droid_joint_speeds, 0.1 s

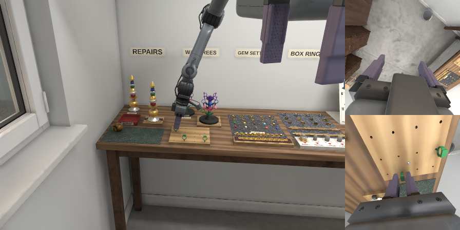R joints -23 62 -40 87 -10 -24 92, 185 -478 38, 20 -6 -98, 35 94 1, 21. L joints 16 123 -14 133 -70 25 129, 292 448 562, 0 0 -100, 0 -100 0, 94. Torso joints 758. Base. Camera 514 715 628, -23 -89 -39, -97 25 -1

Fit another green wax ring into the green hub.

[0.08, -0.08, -0.02, -0.12, -0.06, 0.00, -0.05, 0.91, 0.00, 0.00, 0.00, 0.00, 0.00, 0.00, 0.00, 0.00, 0.000, 0.000, 0.000, 0.00]
